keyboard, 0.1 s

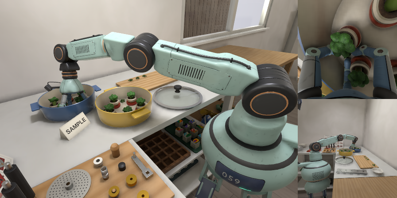R -347 383 599, -2 96 -28, 28 27 92, 25, tips 0 -22 132, 18 10 132, -17 11 132. Base. Camera 395, -2 48 88, 100 4 0

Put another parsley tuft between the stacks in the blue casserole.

> z4
